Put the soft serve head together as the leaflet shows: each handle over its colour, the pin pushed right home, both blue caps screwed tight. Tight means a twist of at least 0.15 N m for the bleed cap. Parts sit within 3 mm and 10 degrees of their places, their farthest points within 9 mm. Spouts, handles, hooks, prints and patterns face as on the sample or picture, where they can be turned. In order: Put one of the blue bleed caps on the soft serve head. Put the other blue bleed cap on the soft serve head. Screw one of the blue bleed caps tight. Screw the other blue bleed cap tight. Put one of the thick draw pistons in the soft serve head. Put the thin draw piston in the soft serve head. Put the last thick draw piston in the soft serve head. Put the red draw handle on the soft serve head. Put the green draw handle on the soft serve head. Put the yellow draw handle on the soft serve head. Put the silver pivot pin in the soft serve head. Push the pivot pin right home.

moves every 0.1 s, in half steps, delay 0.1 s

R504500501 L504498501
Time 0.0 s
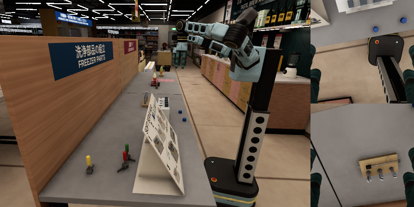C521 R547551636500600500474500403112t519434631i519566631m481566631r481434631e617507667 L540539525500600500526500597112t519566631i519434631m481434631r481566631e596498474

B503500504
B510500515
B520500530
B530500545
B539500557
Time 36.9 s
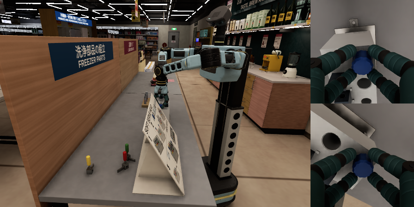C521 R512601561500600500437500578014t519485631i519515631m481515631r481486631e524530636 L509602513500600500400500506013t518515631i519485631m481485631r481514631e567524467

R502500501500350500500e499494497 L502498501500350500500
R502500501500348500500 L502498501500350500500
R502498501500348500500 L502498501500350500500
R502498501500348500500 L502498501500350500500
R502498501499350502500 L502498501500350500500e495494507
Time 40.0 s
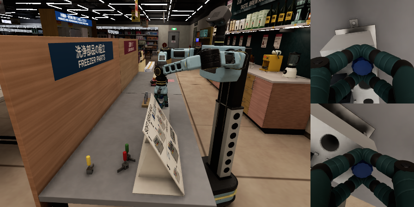C521 R512601561500600500458500591000t519496630i519505630m481505630r481495630e524530636 L509602513500600500405500531000t519503630i519493631m481496629r481505630e567525467

R502498501499652502500 L504498501499652502500
R502498501500652500500 L504498501499652502500
R502498501500652500500 L504498501500652500500e497504503
R502498501500652500500 L504498501500652500500
R502498501500652500500 L504498501500652500500
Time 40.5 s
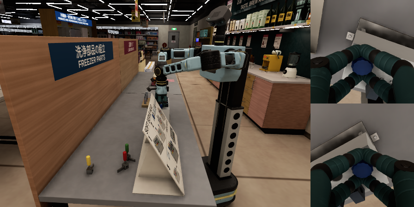C521 R512602561500600500562500578000t519496630i519505630m481505630r481495630e524531636 L509602513500600500484500599000t519503630i519493631m481496629r481505630e567526466

R502498501500652500500e500500500 L504498501500652500500
R502498501500652500500 L504498501500652500500
R504498501500652500500 L504498501500652500500
R504498501500652500500 L504498501500652500500
R502498501500652500500 L504498501500652500500e499502502
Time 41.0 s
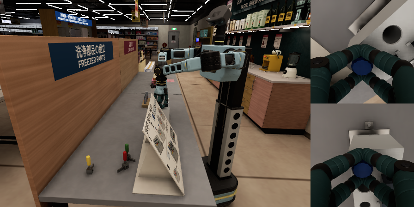C521 R512602561500600500598500480000t519496630i519505630m481505630r481495630e524532636 L509602513500600500581500559000t519502630i519493631m481496629r481505630e567527466

R502498501500652500500e500502500 L504498501500652500500
R502498501498652499500 L504498501500652500500
R502498501498644499500 L504498501500644500500
R502498501500604500500 L504498501500604500500
R502498501500556500500
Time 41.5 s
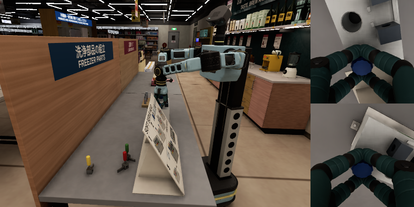C521 R512602561500600499530499405000t519496630i519505630m481505630r481495630e524533636 L509602513500600500591500458000t519502630i519493631m481496629r481505630e567527466

hold
hold
hold
hold
R502498501500494500500t500525483i500464471m500465472r500534473 L504498501500492500500t499476483i500536471m500533473r500465471
R502498501500484500500t500512493i500479487m500480487r500519488 L504498501500484500500t499490493i500521486m500518488r500480487
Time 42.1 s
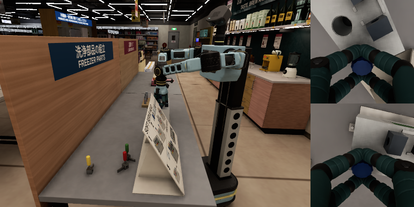C521 R512602561500600500515500401000t519496630i519505630m481505630r481495630e524533636 L509602513500600500583500444000t519502630i519493631m481496629r481505630e567528466

R502498501500472500500t500495499i500501498m500502498r500498499 L504498501500472500500t499506500i500500498m500498499r500501498
R504498501499458502500t499489501i500509501m500510501r500490502 L504498501500456500500t499512502i500492501m500490502r500510501
R504498501499426502500i500509501 L504498501500424500500t500510501i500492501
R504498501499394502500i500509502m500508502 L504498501499390502500t500507501i500492502m500492502r500509502
R502500501502372501500i500505501e498492495 L502498501500368500500i500495501r500504501e497494503
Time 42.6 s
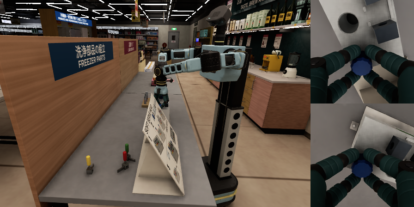C521 R512602561500600499538500407008t518487631i519511630m481511630r481488631e524533636 L510602513500600500594500465008t519513631i519489631m481489631r481511630e567528466

R502500501502364501500i500502500r500499500 L502500501500358500500i500498500m500498500
R502500501502362501500 L501500503500354500500
R502498501500360500500 L501498503500354500500
R502498501500360500500 L502498501500354500500
R502498501500360500500 L502498501500354500500
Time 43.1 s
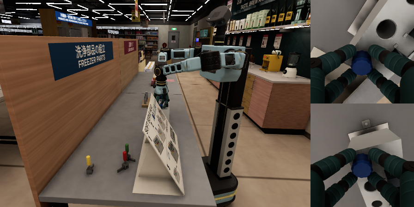C521 R512602561500600500598500478014t518485631i519515631m481515631r481485631e524532636 L509602513500600500580500560014t519515631i519485631m481485631r481515631e567527466

R502498501500360500500 L503500499499354502500e499492502
R502500501500360500500 L502500501499354502500
R502500501499360502500 L504500501500354500500
R504500501499360502500e499490497 L504498501500354500500
R504498501499360502500 L502498501500354500500
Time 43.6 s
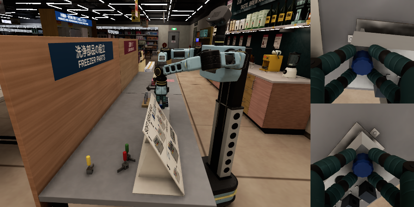C521 R512602561500600500570500571014t518485631i519515631m481515631r481485631e524532636 L510602513500600500487500599014t519515631i519485631m481485631r481515631e567526466

R502498501500360500500 L502498501500356500500
R502498501500360500500 L502498501500356500500e496494505
R502498501500360500500 L502498501500354500500
R502500501499360502500 L502498501500354500500
R502500501499360502500 L502500501500354500500
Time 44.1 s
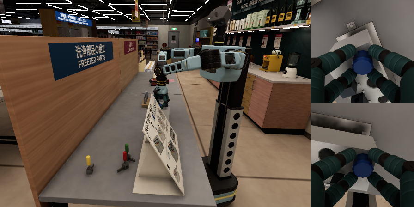C521 R512602561500600500477500597014t518485631i519515631m481515631r481486631e524530635 L509602513500600500407500538014t519515631i519485631m481485631r481515631e567525467

R501500503499360502500 L502500501500354500500e495492507
R501498503500360500500 L504500501500354500500
R501498503502360501500 L504498501500354500500
R502498501502366501500 L504498501500362500500
R502498501500404500500 L502498501500402500500
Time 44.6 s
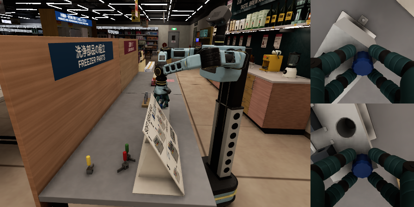C521 R512602561500600500405500531014t518485631i519515631m481515631r481486631e524530635 L510602513500600500422500438014t519515631i519485631m481485631r481515631e567523467

R502500501500448500500 L502498501500446500500
hold
hold
hold
hold
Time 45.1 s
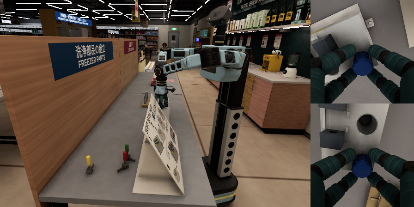C521 R512602561500600500401500489014t518485631i519515631m481515631r481485631e524530635 L510602513500600500456500410014t519515631i519485631m481485631r481515631e567523467

R502498501500508500500t500505500i500495500m500494500r500506500 L502500501500508500500t500495500i500505500m500505500r500495500
R502498501500514500500 L502500501500516500500
R502498501500524500500t500505500i500495500m500494500 L502498501500524500500t500495500i500505500m500505500r500494500
R504498501500536500500t500505500i500495500m500494500r500506500 L502498501500536500500t500495500i500505500m500505500r500494500
R502498501500568500500t500505500i500495500m500494500r500501500 L502498501500568500500t500495500i500505500m500505500r500499500
R502500501499602502500t500505500i500495500e499496497 L502500501500602500500t500495500i500505500m500505500
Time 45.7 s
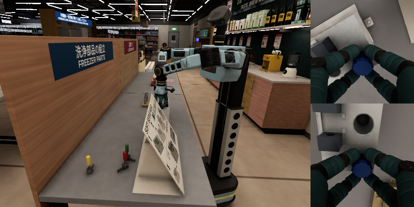C521 R512602561500600500400500501003t518491631i519510631m481509632r481491632e524530635 L509602513500600500445500416003t519509631i519490631m481490631r481510632e567523467

R502500501499626502500t500506497i500492496m500490495r500510495 L502500501500628500500t500495498i500507497m500508497r500491496
R502500501498636499500t500517490i500476485m500475484r500527484 L502500501500638500500t500485491i500523486m500523486r500473485e500506500
R502500501498640499500t500525482i500464471m500463469r500538470 L502498501500642500500t500477483i500536472m500534473r500461471
R502498501500642500500t500528480i500461467m500460465r500541466 L502498501499642502500t499473481i500540467m500537468r500460467
R503498499500642500500t500527481i500462468 L502496501499642502500t499475483i500538468
